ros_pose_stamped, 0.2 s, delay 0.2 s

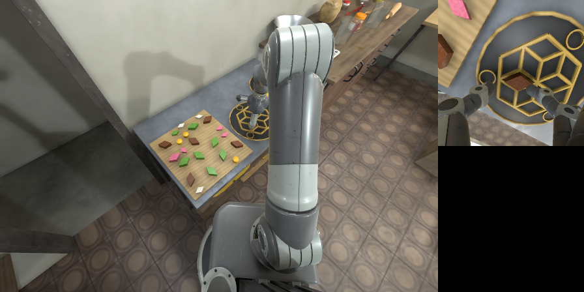R 635 23 76, 3 0 -100, 98 -18 3, 55, tips 0 -40 176, 30 123 158, 0 38 178, -30 118 162. Camera 10 161 784, 53 4 -84, 7 -100 0
pose: {position: {x: 0.6355, y: 0.0227, z: 0.0756}, orientation: {x: 0.769, y: 0.639, z: 0.012, w: 0.010}}
gripper: {position: 0.0553}
thumb: {thumb_x: 0.0000, thumb_y: -0.0405, thumb_z: 0.1759}
index: {index_x: 0.0303, index_y: 0.1232, index_z: 0.1577}
middle: {middle_x: 0.0000, middle_y: 0.0381, middle_z: 0.1780}
ring: {ring_x: -0.0303, ring_y: 0.1184, ring_z: 0.1624}

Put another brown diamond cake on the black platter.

pose: {position: {x: 0.5681, y: 0.0642, z: 0.0861}, orientation: {x: 0.672, y: 0.740, z: 0.015, w: 0.014}}
gripper: {position: 0.0485}
thumb: {thumb_x: 0.0000, thumb_y: -0.0371, thumb_z: 0.1754}
index: {index_x: 0.0303, index_y: 0.1228, index_z: 0.1588}
middle: {middle_x: 0.0000, middle_y: 0.0329, middle_z: 0.1776}
ring: {ring_x: -0.0303, ring_y: 0.1239, ring_z: 0.1579}
